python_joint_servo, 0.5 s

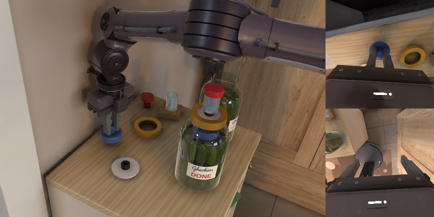R joints -12 138 46 123 -78 50 154, 392 -219 336, 1 -2 -100, 0 -100 2, 110. L joints 100 29 -122 61 -68 20 111, 633 278 50, 1 0 -100, -21 -98 0, 17. Torso joints 651. Base. Camera 194 825 609, 39 -72 -57, -85 -52 8
right.servo_j([-0.206, 2.411, 0.794, 2.143, -1.368, 0.872, 2.683])
right.gripper.move(0.110)
left.servo_j([1.740, 0.508, -2.134, 1.058, -1.190, 0.343, 1.936])
left.gripper.move(0.017)
torso.move(0.651)
base.move(0.000, 0.000, 0.000)

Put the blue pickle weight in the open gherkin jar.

right.servo_j([-0.205, 2.411, 0.794, 2.142, -1.369, 0.872, 2.682])
left.servo_j([1.992, 0.582, -2.108, 1.385, -1.330, 0.380, 2.053])
left.gripper.move(0.000)
